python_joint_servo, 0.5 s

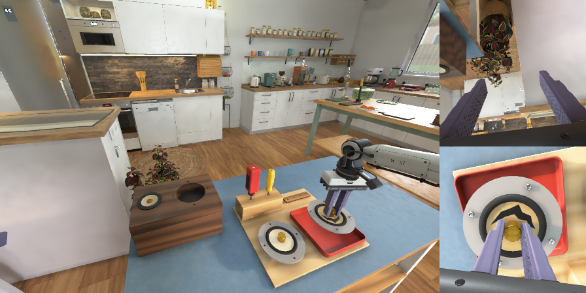R joints 79 93 -91 81 -88 78 -162, 338 -633 101, 0 0 -100, 50 87 0, 25. L joints 130 70 -124 128 -116 50 -125, 536 245 307, 74 -20 -64, 26 97 0, 80. Torso joints 398. Base. Camera 149 -46 598, 77 -45 -45, -50 -87 0
right.servo_j([1.379, 1.620, -1.594, 1.417, -1.530, 1.359, -2.824])
right.gripper.move(0.025)
left.servo_j([2.264, 1.214, -2.160, 2.226, -2.021, 0.865, -2.188])
left.gripper.move(0.080)
torso.move(0.398)
base.move(0.000, 0.000, 0.000)

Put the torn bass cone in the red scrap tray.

right.servo_j([1.324, 1.599, -1.634, 1.413, -1.516, 1.266, -2.812])
right.gripper.move(0.001)
left.servo_j([2.264, 1.216, -2.160, 2.227, -2.022, 0.865, -2.189])
